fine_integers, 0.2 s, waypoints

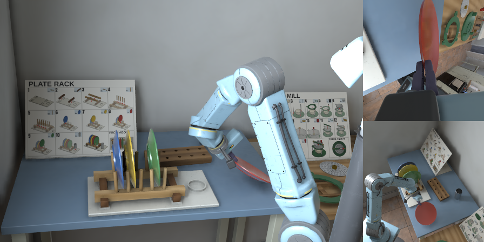R 392 -206 975, -28 -60 -75, -33 -67 67, 4. Camera -153 886 1638, 52 -75 -40, -80 -59 6
39190,-20569,97535,23632,-5383,-1982,359

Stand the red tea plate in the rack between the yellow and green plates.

39263,-20610,98783,24231,-5539,-1794,0
